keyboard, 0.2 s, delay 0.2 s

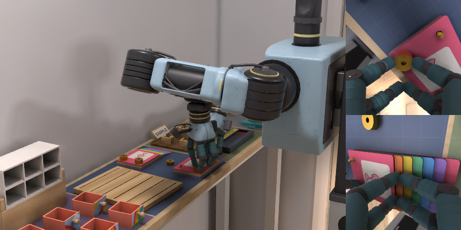R 97 613 1595, -27 84 -46, 42 53 74, 0, tips 19 -11 130, 19 3 126, -19 -1 126, -19 -15 131. L 83 597 1494, 8 100 3, -39 0 92, 19, tips 19 18 130, 19 -17 131, -19 -5 127, -19 6 127. Base. Camera 1455, 0 29 96, 100 1 0

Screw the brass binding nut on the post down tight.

R> thumb 0 -4 4 index 0 8 5 middle 0 8 5 ring 0 -9 5 L> a4 r1 s7 e25 x15
